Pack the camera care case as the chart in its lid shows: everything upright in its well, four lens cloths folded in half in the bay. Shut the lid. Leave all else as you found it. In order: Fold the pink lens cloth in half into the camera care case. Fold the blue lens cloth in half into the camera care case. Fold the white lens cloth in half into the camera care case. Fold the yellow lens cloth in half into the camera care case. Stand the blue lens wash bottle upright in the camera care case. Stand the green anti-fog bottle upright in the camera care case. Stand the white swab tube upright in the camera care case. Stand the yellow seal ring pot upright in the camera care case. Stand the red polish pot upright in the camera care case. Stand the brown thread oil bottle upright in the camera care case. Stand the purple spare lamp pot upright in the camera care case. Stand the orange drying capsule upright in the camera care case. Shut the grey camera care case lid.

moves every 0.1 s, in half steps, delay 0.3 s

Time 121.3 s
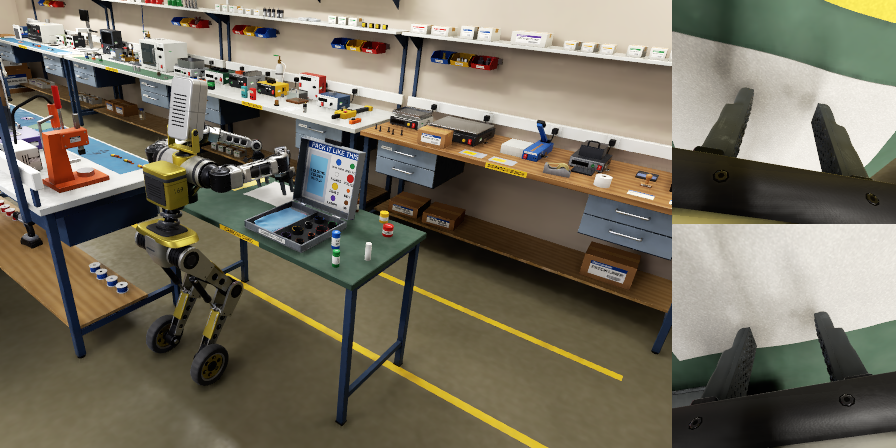C527 R448757836519597486559500581050e442693773 L412757863519597486559500581051e334685853

R500508500 L500508500
L500508500
R500504500
hold
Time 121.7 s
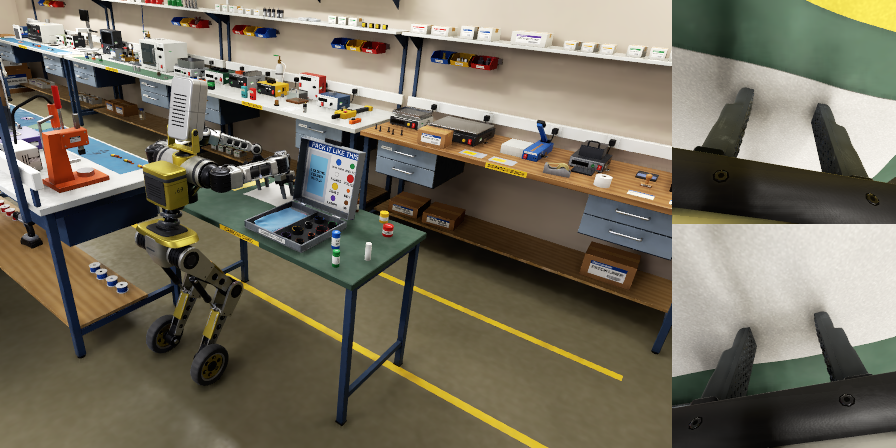C527 R448762836520597486559500581050e442695773 L412761863519597486559500581051e335688853

hold
R500504500500500500493 L500508500500500500493
hold
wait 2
R501504502500500500494 L500508500498500501493
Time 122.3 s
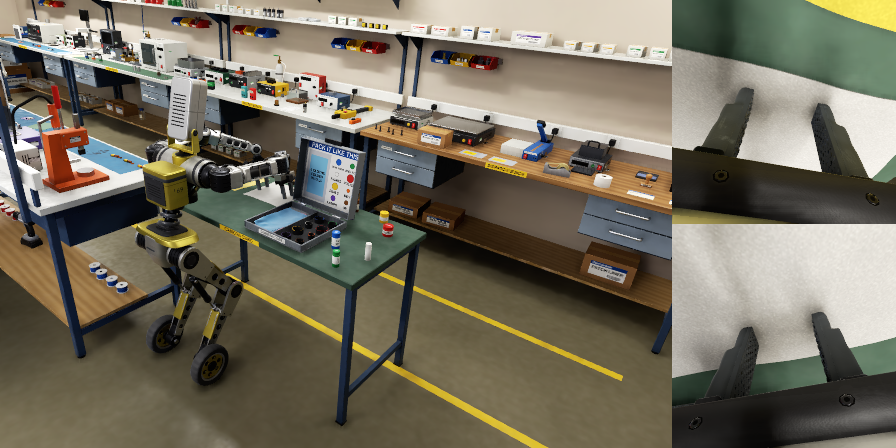C527 R448762836520597486559500581044e442695773 L412761863520597486559500581049e334688853

hold
L500508500500500500500
hold
R501504502500500500493 L498508501500500500493
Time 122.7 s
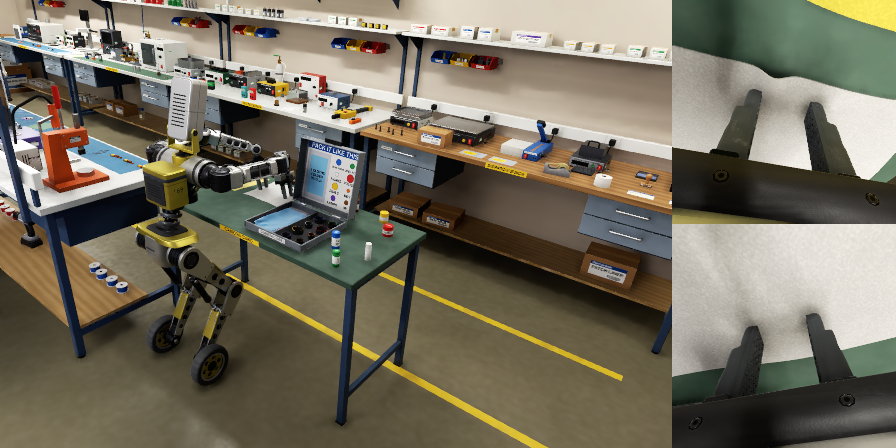C527 R448762836520597486559500581038e442695773 L412761863520597486559500581038e335688853

hold
hold
hold
R500504500500500500493 L500508500499500503493
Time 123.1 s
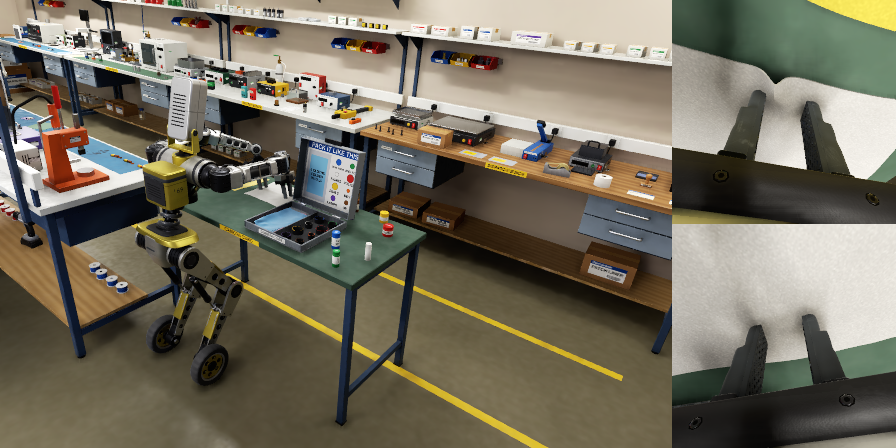C527 R448762836520597486559500581031e441695773 L412761863520597486559500581032e334688853

hold
L498508501500500500500
hold
R501504502500500500494 L498508501500500500494
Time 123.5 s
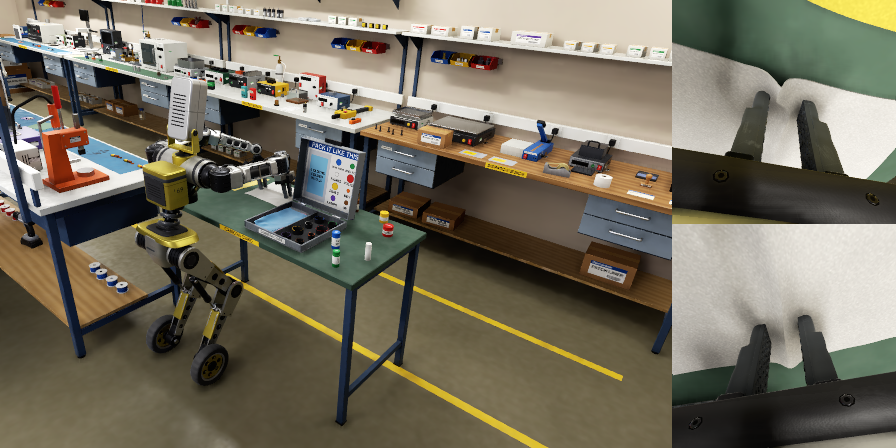C527 R448762836520597486559500581024e442695773 L412761863519597486559500581025e335688853

hold
hold
hold
R500504500500500500493 L498508501499500503492
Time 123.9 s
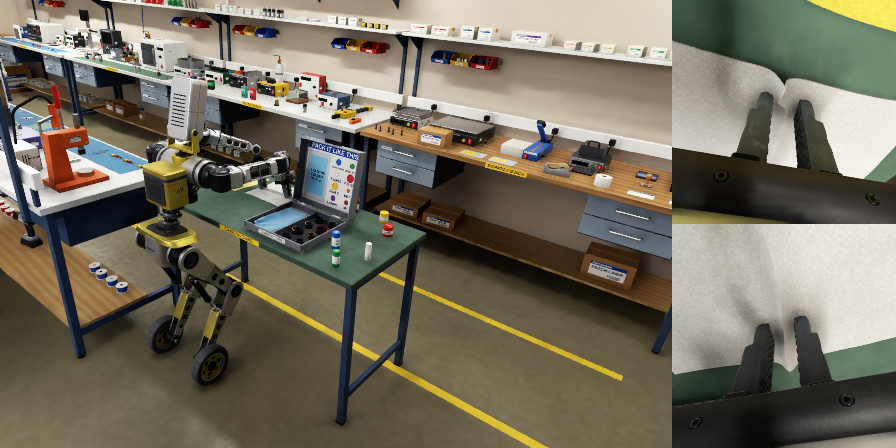C527 R448762836520597486559500581019e442695773 L412761863520597486559500581020e334688853

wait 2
L497508499
R501504502500500500496 L497508499501500502496
hold
R502504499500500500497 L498508501500500500497
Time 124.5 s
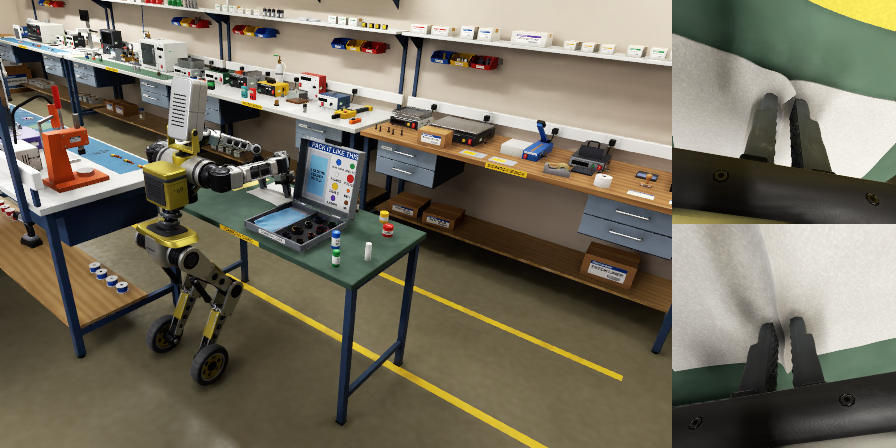C527 R448762836520597486559500581012e442695773 L412761863520597486559500581013e334688853

hold
L497510499499502503500
hold
hold
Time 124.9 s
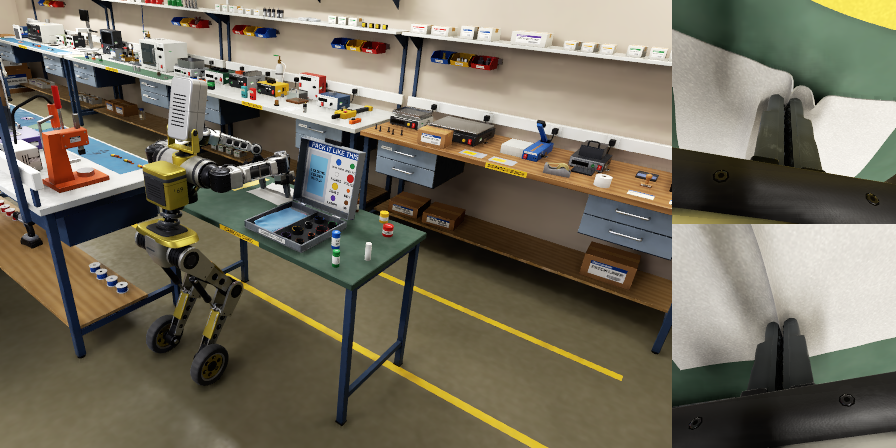C527 R448762836520597486559500581002e442695773 L412761863520597486559499581003e334688853

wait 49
R502498499 L497504499
R502492499 L497498499
R503482501 L498488501
R500474500 L498476501
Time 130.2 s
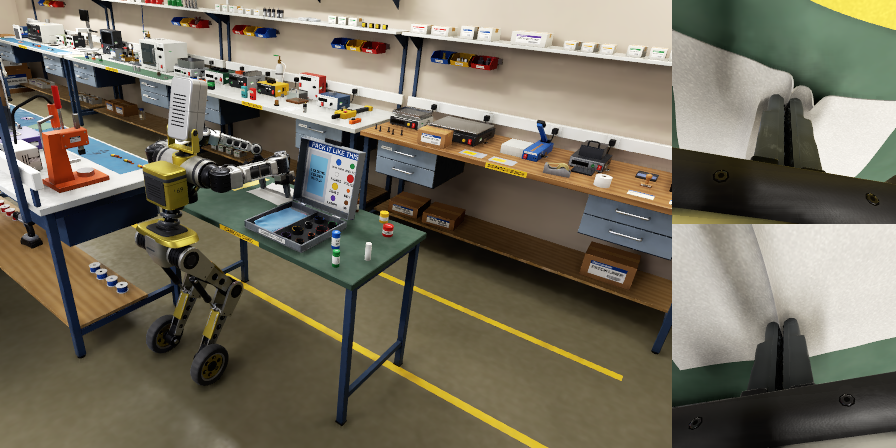C527 R448762836520597486559500581002e442695773 L412761863520597486559500581003e334688853

R500468500 L498468501e495478498
R499464498 L496462502e495472498
R497454499 L496452500
R495446498 L494446501
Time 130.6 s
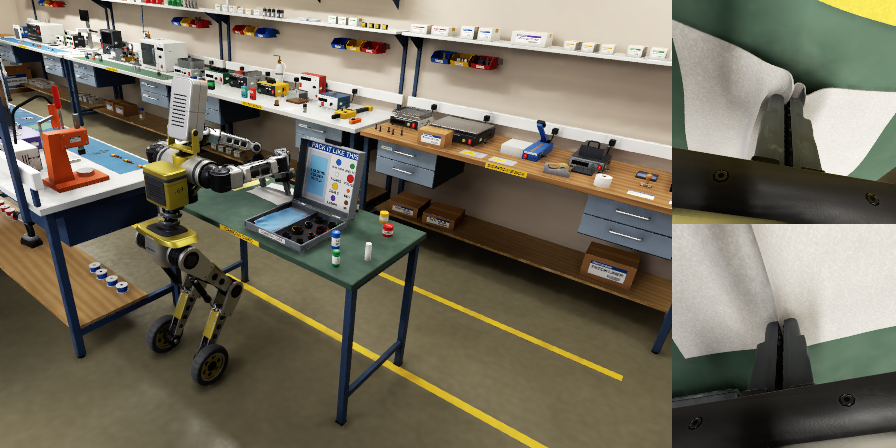C527 R448757836520597486559500581002e442693773 L412758863519597485559500581003e334687853

R495442498 L493444499
R495444498 L493442499
R492448497 L493446499
R489454494498502501500e495468498 L490454498500502500500
